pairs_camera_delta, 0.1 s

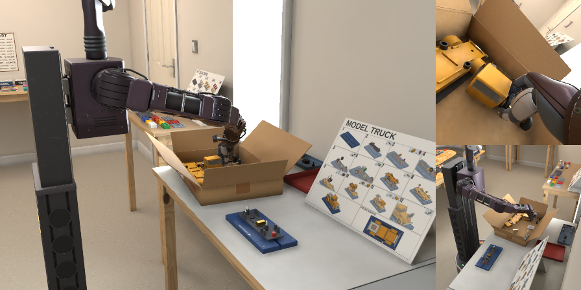R 24 72 1721, 2 96 28, -31 -26 91, 22, tips 13 21 104, 20 53 105, 5 59 106, -8 34 53, -17 33 47. Base. Camera 575, -1 -96 -28

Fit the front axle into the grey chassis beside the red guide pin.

grip=-14 thumb thumb_x=+0 thumb_y=+3 thumb_z=+0 index index_x=+0 index_y=-1 index_z=+0 middle middle_x=+0 middle_y=-3 middle_z=-1 ring ring_x=+0 ring_y=+0 ring_z=-1 little little_x=+0 little_y=+0 little_z=-1
